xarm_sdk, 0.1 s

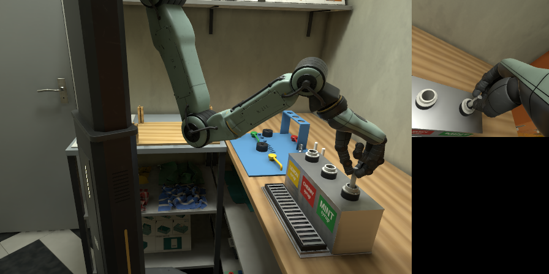R 343 -493 215, 7 -4 -100, 69 -71 8, 2, tips 19 46 148, 31 68 150, 8 66 150, -13 51 68. Base. Camera -309 -800 533, 53 77 -37, 83 -56 3
arm.set_servo_cartesian([343.1, -493.5, 214.6, 175.3, -1.2, 44.3])
arm.set_gripper_position(12)
arm.move_thumb(19.3, 46.2, 148.4)
arm.move_index(30.9, 68.1, 149.7)
arm.move_middle(8.4, 65.7, 149.7)
arm.move_ring(-13.4, 51.2, 67.9)
base.move(0.0, 0.0, 0.0)

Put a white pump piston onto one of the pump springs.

arm.set_servo_cartesian([343.2, -493.6, 214.1, 175.2, -1.2, 44.3])
arm.set_gripper_position(20)
arm.move_thumb(19.3, 45.2, 148.4)
arm.move_index(31.0, 68.9, 149.7)
arm.move_middle(8.4, 66.6, 149.8)
arm.move_ring(-13.4, 51.5, 67.4)
base.move(0.2, 0.0, 0.0)
